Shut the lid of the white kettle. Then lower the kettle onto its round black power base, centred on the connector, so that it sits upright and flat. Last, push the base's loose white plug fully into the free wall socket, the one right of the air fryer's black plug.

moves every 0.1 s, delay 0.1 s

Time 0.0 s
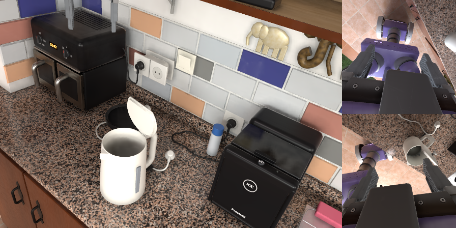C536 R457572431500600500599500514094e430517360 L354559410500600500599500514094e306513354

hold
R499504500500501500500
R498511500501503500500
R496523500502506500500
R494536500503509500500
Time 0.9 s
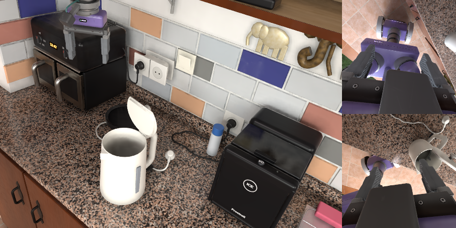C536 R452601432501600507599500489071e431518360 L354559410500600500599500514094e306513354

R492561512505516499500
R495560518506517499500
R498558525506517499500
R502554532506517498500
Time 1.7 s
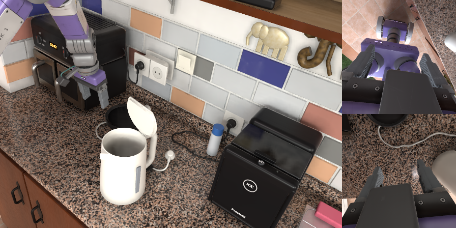C536 R454648457513597518581500442071e437536396 L354559410500600500599500514094e305513354

R520532554505517496500
R520532554505518495500
R517532548504517495500
R514532540504515496500
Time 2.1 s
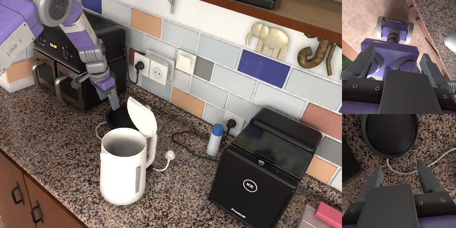C536 R462662479524595519564500423071e433556414 L354559410500600500599500514094e305513354

R509526529503510497500
R505518518502505498500
R503509509
hold
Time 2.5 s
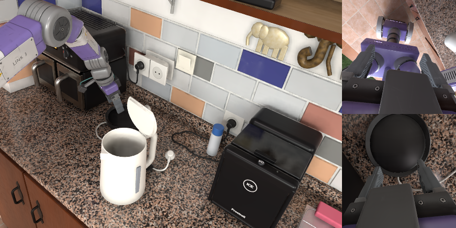C536 R465671487528594519556500417071e431569420 L354559410500600500599500514094e305513354

R501500501
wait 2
R500503500
R500509500
R500519500
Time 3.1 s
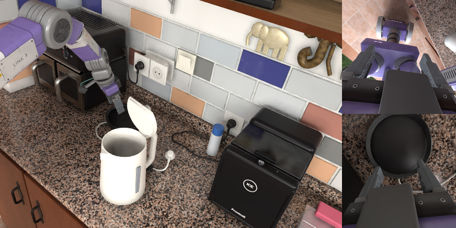C536 R465672488528594519556500417071e431570421 L354559410500600500599500514094e306513354

R500527499
R500528499
R500522500
R498516499
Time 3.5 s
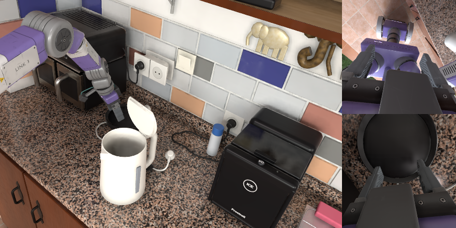C536 R465683487528594519556500417071e431579423 L354559410500600500599500514094e306513354

R495512496
R488507492e494495501
R481504487e489488502
R478501485e484484502
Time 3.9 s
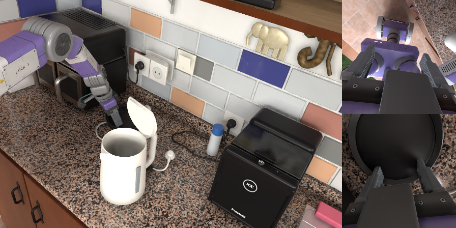C536 R461687485528594520556500417071e428578424 L354559410500600500599500514094e305513354

R476500484e480484503
R477499484e479486503
R477500484e478487502
R477501484e477488501
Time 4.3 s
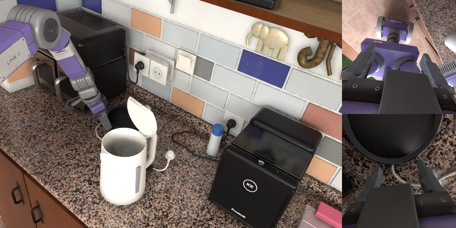C536 R451688478528594519556500417071e419571425 L354559410500600500599500514094e306513354

R477500485
R482491488
R490479492
R497468497
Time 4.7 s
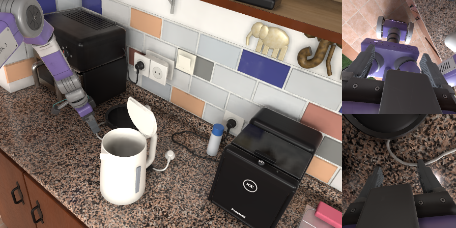C536 R443685473528594520556500417071e411564424 L354559410500600500599500514094e306513354

R500463500
R501467501
R501477500
R501488500
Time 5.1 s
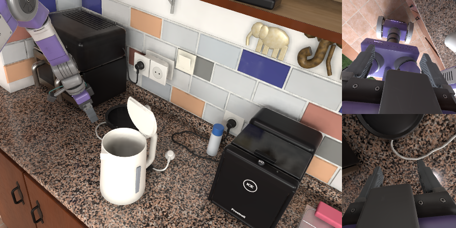C536 R442671472528594520556501417071e413554419 L354559410500600500599500514094e306513354

hold
hold
hold
hold
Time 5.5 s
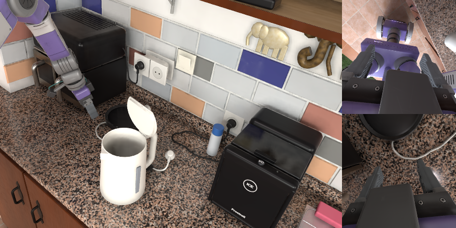C536 R443669472528594519556500417071e413553419 L354559410500600500599500514094e306513354

L500501500
R500499501 L500503500
Re502501497 L500505500e500505500
Re503502495 L500507500e500510500
R500500499e503503494 L500510500e500512500
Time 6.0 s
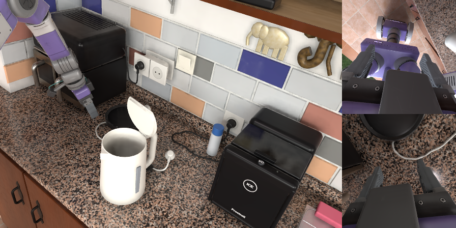C536 R443669472528594519556500417071e414554418 L354561410500600500599500514094e305515354

Re502503494 L500512500e500513500
Re502504493 L500514500e500514500
Re503505492 L500516500e500517500
Re503506491 L500518500e500518500
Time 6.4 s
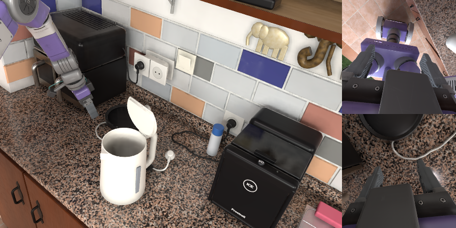C536 R443669472528594519556500417071e415555415 L354567410500600500599500514094e305521354

Re503507491 L500519500e500520500
Re503508490 L500520500e500520500
Re503509490 L500521500e500521500
Re503509490 L500522500e500521500
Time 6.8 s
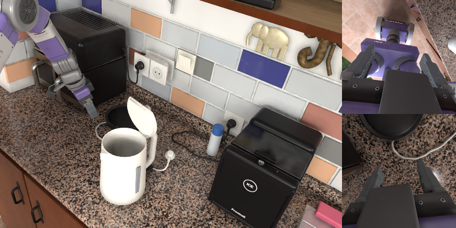C536 R443669472528594519556500417071e416559411 L354576410500600500599500514094e305530354

Re503510490 L500522500e500521500
Re503510490 L500521500e500521500
Re503511490 L500521500e500521500
Re503511490 L500520500e500521500
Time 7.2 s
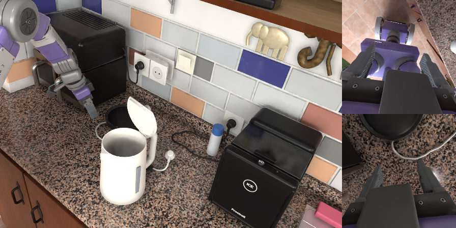C536 R443669472528594519556500417071e417563406 L354586410500600500599500514094e305539354

Re503512490 L500519500e500521500
Re503512490 L500518500e501520500
Re502511492 L500517500e501518500
Re501509494 L500515500e500515500
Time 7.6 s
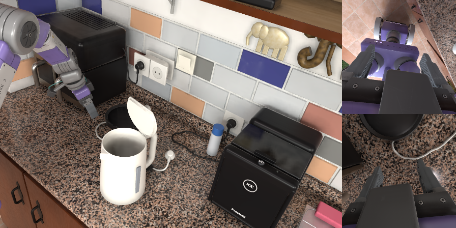C536 R443668472528594519556500417071e418568402 L354594410500600500599500514094e306548354

R500501500e501508495 L500512500e500512500
Re501507496 L500510500e500510500
L500508500e500508500
L500506500e500505500
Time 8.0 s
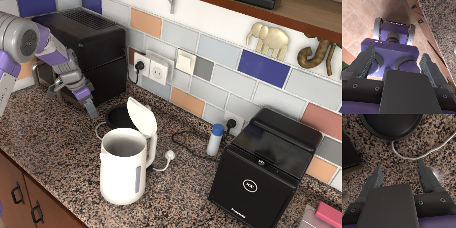C536 R443669472528594519556500417071e419571400 L354598410500600500599500514094e306553354

hold
hold
R506502504501501499500
R513504509501501497505
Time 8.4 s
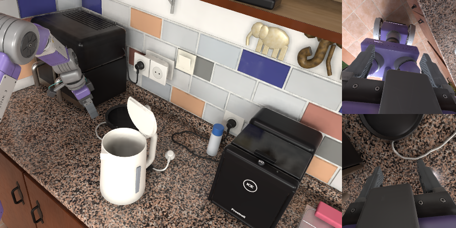C536 R443669473529594520555500417071e419572400 L354599410500600500599500514094e306553354

R525506516502501495500
R535507523504502494510
R544508528505502493500
R548509530506502491506
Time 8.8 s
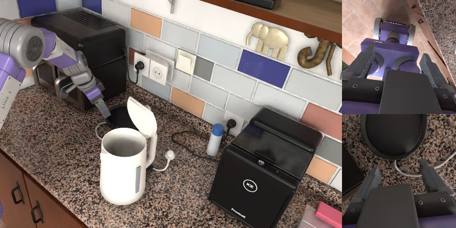C536 R458671482537590523553500415081e420579407 L354599410500600500599500514094e306553354

R549510531506502491500
R548509532506502491505
R548509532506502491500
R546509530506502491500
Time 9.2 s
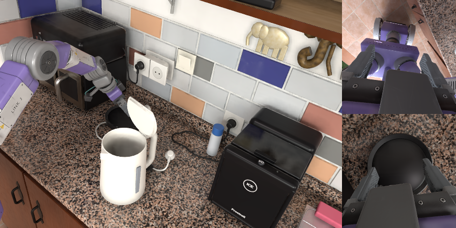C536 R479675495549582528551499414092e424594416 L354599410500600500599500514094e306553354

R539512525505501493500
R530514519503501495500
R522518514
R517521511501500499500
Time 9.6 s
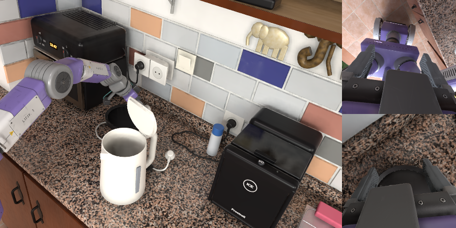C536 R493682503556577531549499413092e430611422 L354599410500600500599500514094e306553354

R513519508
R509514506
R505507503
hold
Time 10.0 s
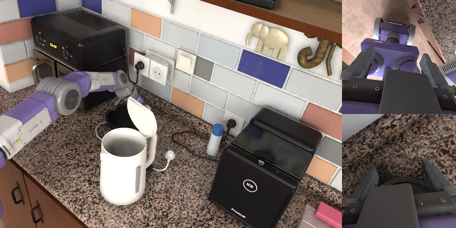C536 R497688506556577531549500413092e433622423 L354599410500600500599500514094e306553354

hold
hold
R495500498
R490500495
R485499492
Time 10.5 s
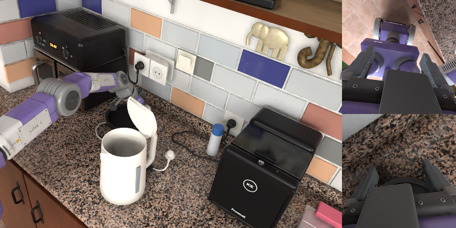C536 R496688505556577531549500413092e431618423 L355599410500600500599500514094e306553354

R480500489
R477501487
R477501486
R477501486
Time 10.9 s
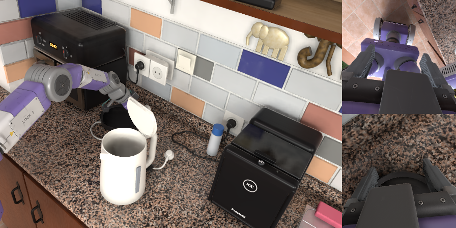C536 R488688501556576532549500413092e424607422 L354599410500600500599500514094e306553354

R477501487e483481497
R476502487
R476503487
R480504489
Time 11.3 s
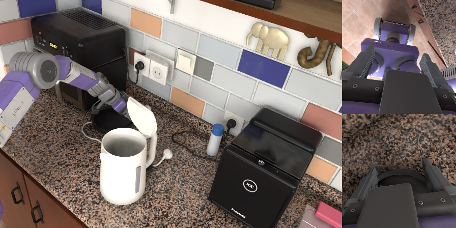C536 R479687495557576532550500413092e416599421 L354599410500600500599500514094e306553354

R486504492
R492501496
R496496499
R499484500
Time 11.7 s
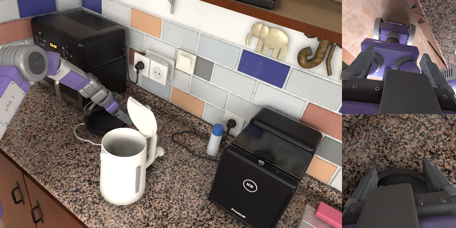C536 R474686493557576532549499413092e413596421 L354599410500600500599500514094e306553354

R500473500
R497469498
R494471497
R494479497
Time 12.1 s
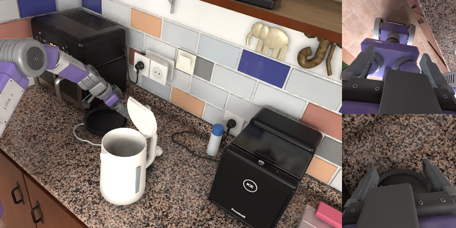C536 R473675492556577532549500413092e413588416 L354599410500600500599500514094e306553354

R496487498
hold
hold
hold
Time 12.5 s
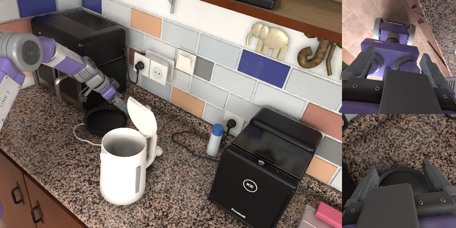C536 R471670491556577531549500413092e413586415 L354599410500600500599500514094e306553354

R502496496500499501500
R504491491499498502500
R508483484498498503500
R511476477497497504474
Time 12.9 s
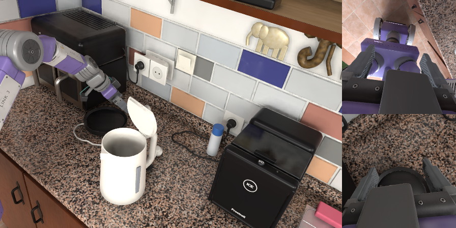C536 R472668489554578532551500414092e416582410 L354599410500600500599500514094e306553354

R514467470497496504500
R517461466497496504462
R518458465497497505500
R518458464497497505500
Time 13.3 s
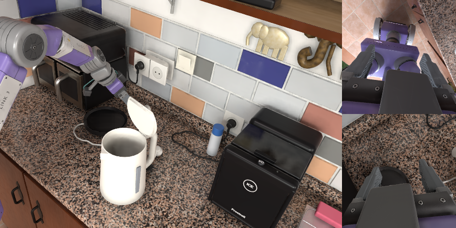C536 R479653476547582531555500417064e425569394 L354599410500600500599500514094e306553354

R518458464497497504500
R518458464496496504500
R518458464496496504500
R518460463497497504500
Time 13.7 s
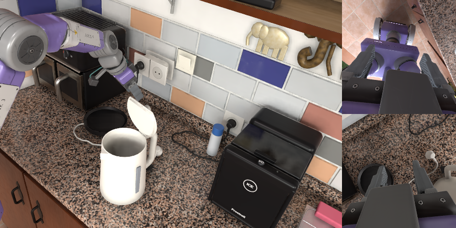C536 R486634460540587530560500420054e431562376 L354599410500600500599500514094e306553354

R519462461497497504500
R519464459496496504500
R519468456495496505500
R518474454495496505500
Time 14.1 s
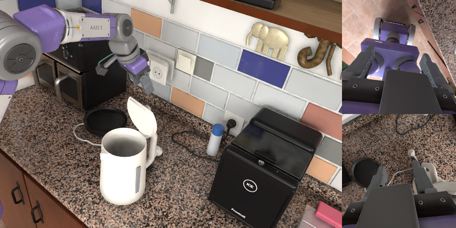C536 R494618442533590528564500423054e433559363 L354599410500600500599500514094e306553354

R516486457496496504500
R512498462496496504500
R507505473
R504506484498499501500
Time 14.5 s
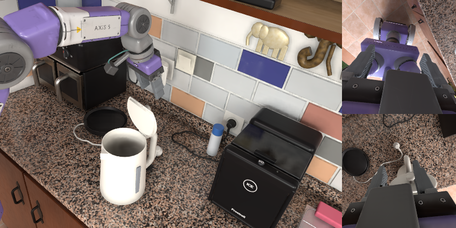C536 R499613424526594524569500427054e433558355 L354599410500600500599500514094e306553354

R502504493
hold
hold
hold
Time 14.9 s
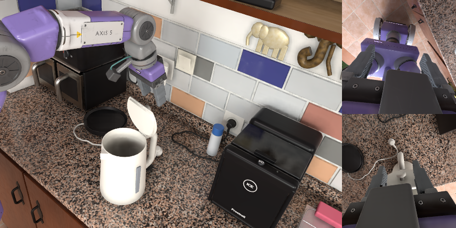C536 R500614422525594523569499428054e433558354 L354599410500600500599500514094e306553354

R497503498
R492507494
R486510486
R480512480
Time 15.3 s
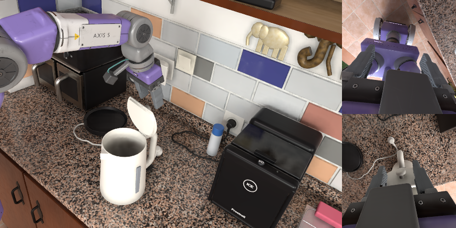C536 R497617419525594523569499428054e432557349 L354599410500600500599500514094e306553354

R475512475
R473512473
R475516474
R477521477
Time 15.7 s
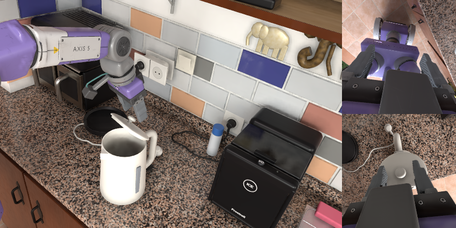C536 R486623408525594523569499428054e428557334 L354599410500600500599500514094e306553354

R480526481
R484529485
R490528489
R494524493
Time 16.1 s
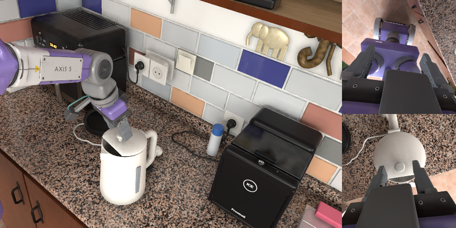C536 R478635401525594523569499428054e425557327 L354599410500600500599500514094e306553354

R497519497
R498515499
R499511499
R499511499
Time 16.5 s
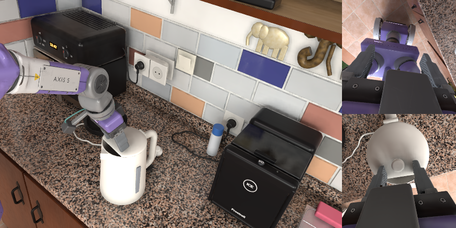C536 R478640400526594524569499428054e425557328 L354599410500600500599500514094e306553354

R499512499
hold
hold
R500506500
R502499502
